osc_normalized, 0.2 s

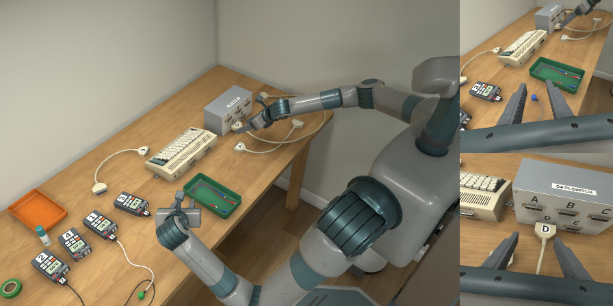R 836 -169 66, 69 16 -71, 23 -97 0, 74. L 569 344 191, 62 -54 -58, -66 -75 0, 41. Base. Camera -106 735 1181, 54 -47 -70, -66 -75 0

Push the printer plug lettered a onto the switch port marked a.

[-0.210, 0.140, 0.001, -0.003, 0.000, 0.065, -0.21, 0.000, 0.000, 0.000, 0.000, 0.000, 0.000, 0.36, 0.000, 0.000, 0.000]
